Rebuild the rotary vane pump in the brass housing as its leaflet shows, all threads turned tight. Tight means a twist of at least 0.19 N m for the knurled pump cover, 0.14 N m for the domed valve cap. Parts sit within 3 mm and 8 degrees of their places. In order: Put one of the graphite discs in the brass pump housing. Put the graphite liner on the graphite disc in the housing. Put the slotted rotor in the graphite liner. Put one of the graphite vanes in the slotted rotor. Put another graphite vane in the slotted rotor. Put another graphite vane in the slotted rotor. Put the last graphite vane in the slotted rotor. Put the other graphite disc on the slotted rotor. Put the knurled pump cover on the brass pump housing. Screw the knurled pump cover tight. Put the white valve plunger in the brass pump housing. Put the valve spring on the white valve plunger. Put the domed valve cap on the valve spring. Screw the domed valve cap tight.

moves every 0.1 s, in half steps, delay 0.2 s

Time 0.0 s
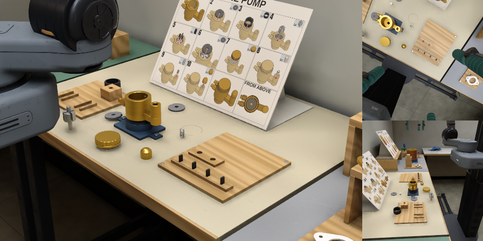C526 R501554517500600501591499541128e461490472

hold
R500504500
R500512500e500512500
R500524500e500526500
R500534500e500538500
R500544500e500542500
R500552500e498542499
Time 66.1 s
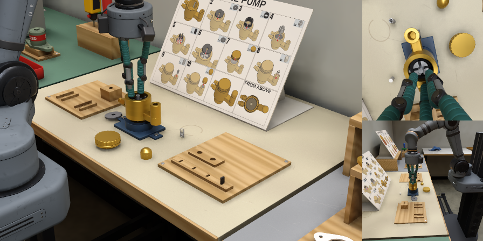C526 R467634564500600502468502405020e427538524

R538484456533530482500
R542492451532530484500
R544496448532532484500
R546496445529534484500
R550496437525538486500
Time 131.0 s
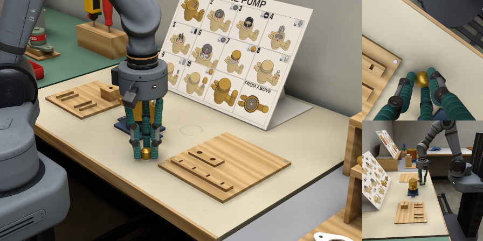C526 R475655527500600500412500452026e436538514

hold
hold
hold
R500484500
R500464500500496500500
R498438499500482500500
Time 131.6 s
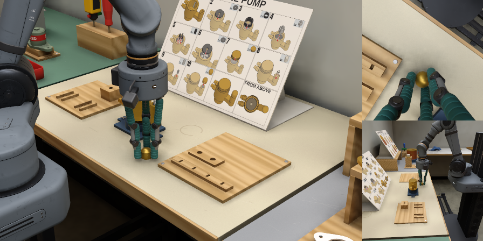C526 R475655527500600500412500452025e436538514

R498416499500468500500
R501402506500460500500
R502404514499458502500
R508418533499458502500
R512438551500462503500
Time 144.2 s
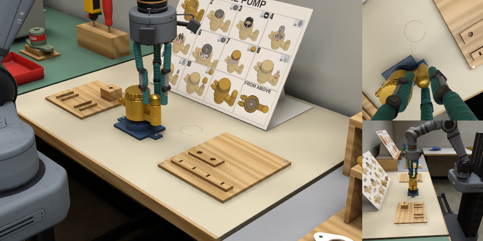C526 R480633550500600500579500439031e431542521

R500500500500418500500
R497500500500398500500
R502500501500394500500
R500500500500394500500
R500500500500394500500
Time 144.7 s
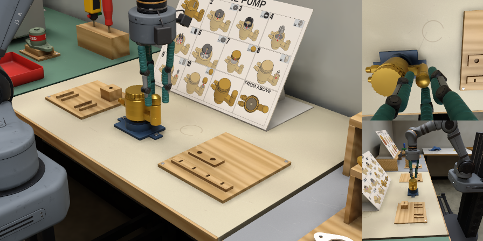C526 R480633550500600501599500486031e430543521

R500500500500396500500
R500500500500394500500
R500500500501394498500
R501500498501394498500
R500500500500394500500
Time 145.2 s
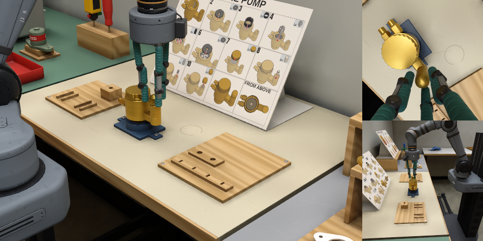C526 R480633550500600500558500582031e431541521

R500500500500394500500
R500500500500394500500
R498500499500396500500
R500500500500396500500
R500500500500394500500e502504501
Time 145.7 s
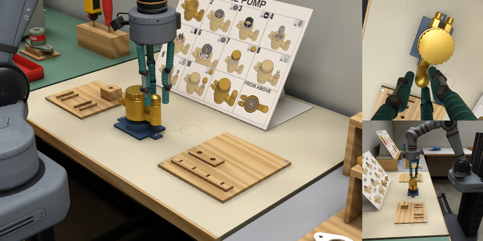C526 R480633550500600501472499596031e432540521

R500500500498394499500
R500500500498396499500
R500500500500394500500
R501500498500394500500
R500500500500394500500
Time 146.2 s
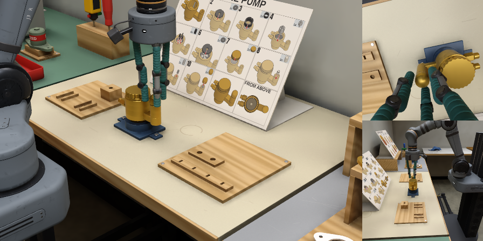C526 R480633550500600500404500529031e432539521

R500500500500396500500
R500502500500396500500
R500500500498402499500
R500500500498438499500
R500500500500478500500
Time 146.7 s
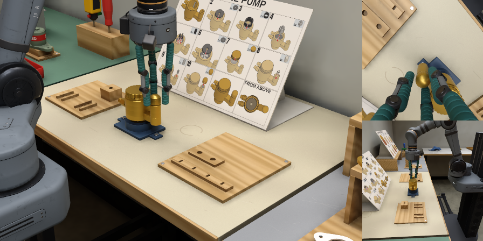C526 R480634550500600501430500429031e433538520

hold
hold
R500500500500502500487
hold
R500500500500502500500
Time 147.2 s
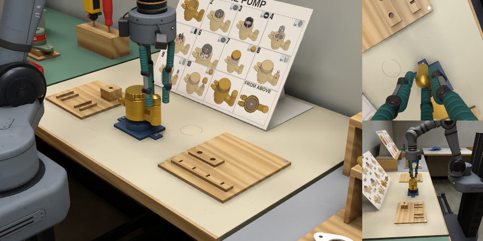C526 R480633550500600500444500417031e433538519

R500500500500508500500
R500500500500544500500
R500500500500584500492
R500500500500602500500
R500500500502606501504e495510506
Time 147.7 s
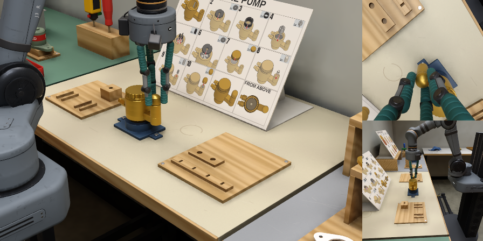C526 R480633550500600500432500426025e433538520

R500500500502606501500
R500500500500604500500
R500500500500604500500
R500500500500606500500
R500498500500606500500
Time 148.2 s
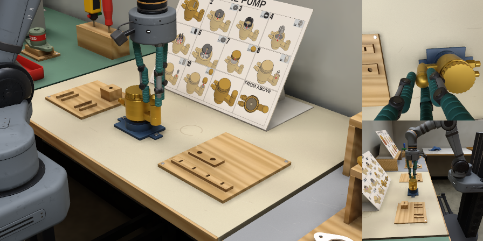C526 R480634550500600500403500524025e432539521

R502498501500606500500
R502498501502606501500
R502498501502604501500
R502498501500606500500
R502498501500604500500
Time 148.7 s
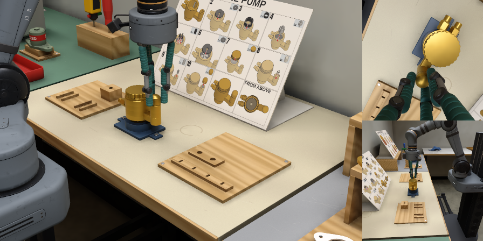C526 R480634550500600500468500595025e432540521

R502498501500604500500
R502498501500606500500
R502498501500604500500
R502498501500604500500e494510501
R502498501500606500500
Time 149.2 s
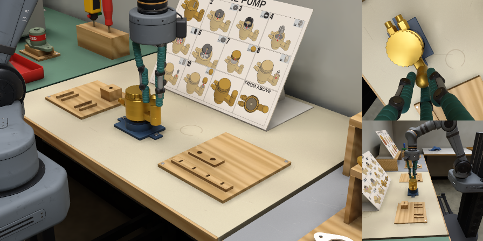C526 R480634550500600500562500579025e431541521

R502498501500606500500
R502498501500606500500
R502498501500606500500
R502498501500606500500
R502498501500598500500
